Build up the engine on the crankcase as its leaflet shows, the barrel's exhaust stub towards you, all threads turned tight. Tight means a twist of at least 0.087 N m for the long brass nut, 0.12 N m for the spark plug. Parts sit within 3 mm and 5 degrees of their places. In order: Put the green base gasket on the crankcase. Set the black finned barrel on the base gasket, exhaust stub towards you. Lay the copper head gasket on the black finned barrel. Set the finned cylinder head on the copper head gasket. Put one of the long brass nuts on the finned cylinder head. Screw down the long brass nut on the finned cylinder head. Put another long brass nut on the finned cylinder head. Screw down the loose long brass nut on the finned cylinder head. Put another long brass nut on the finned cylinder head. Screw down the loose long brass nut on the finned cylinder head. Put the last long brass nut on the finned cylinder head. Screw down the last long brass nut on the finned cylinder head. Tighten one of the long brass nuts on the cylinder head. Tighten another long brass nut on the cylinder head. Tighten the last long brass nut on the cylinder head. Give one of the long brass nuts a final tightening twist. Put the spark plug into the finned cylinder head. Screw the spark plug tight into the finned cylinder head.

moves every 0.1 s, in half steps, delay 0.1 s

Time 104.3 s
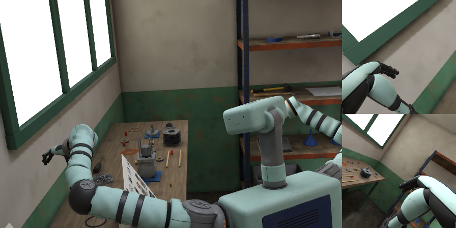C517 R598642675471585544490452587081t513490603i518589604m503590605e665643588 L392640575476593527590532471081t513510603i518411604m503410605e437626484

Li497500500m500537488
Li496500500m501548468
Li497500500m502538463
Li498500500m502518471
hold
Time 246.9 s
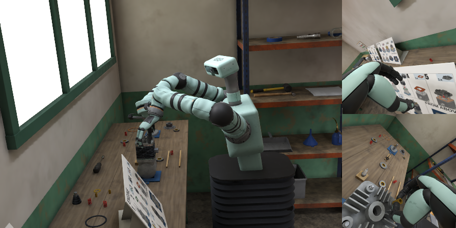C517 R464668725500600500534500594001t515529590i515547592m505536554e504607757 L466641623491600499554506584044t513490605i518433605m504432605e541608597

R500498500499610502500t500503499
R500500500499610502500e471548522
R501500503500610500500i501494497
R501500503498610499500e465550583
R499502502498610499500
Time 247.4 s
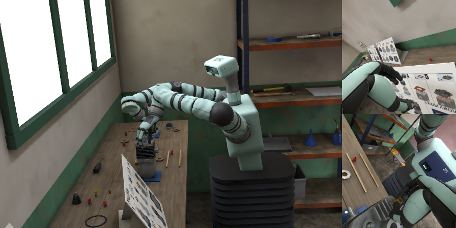C517 R464668724499600501598500518001t515530590i516549592m505537553e497618760 L466641623491600499554506584044t513490605i518433605m504432605e541608597

R498500504498610499500i501494497
R500498504498602499500t500503499
R500496504498566499500i501493496
Rt500504498
hold
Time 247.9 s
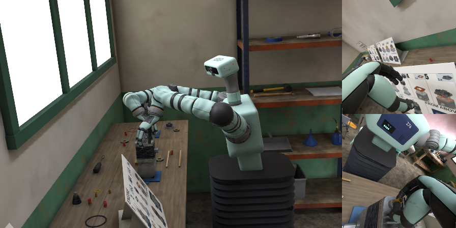C517 R463668724500600501581501442001t515530590i515548592m505537553e493629786 L466641623491600499554506584044t513490605i518433605m504432605e541608597

R501498503498502499500
Rt500503499
hold
Ri501495497
R501496503500494500500t500501499i500498499
R501496503500490500500t500499500i500501500
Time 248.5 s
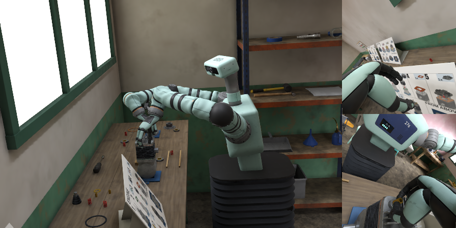C517 R463668724500600500581500441001t515529590i515548592m505537553e493629787 L466641623491600499554506584044t513490605i518433605m504432605e541608597

R501496503500490500500t500498500
R502496501500482500500t500498500i500502500
R504496502500448500500t500497500i500502500
R506498502500412500500t499494501i499507499m500500501
R504496500500396500500i499507499m500499505
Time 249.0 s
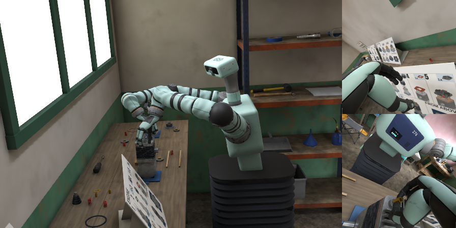C517 R463668725500600500592500462005t515527590i515551592m505537553e493626780 L466641623491600498554506584044t513490605i518433605m504432605e541608597

R505494498500394500500m500499506
R506494501501392503500i500502500m500499506
R507496503501392503500i500499500m500500505
R508496508502394501500
R506498507502394501500
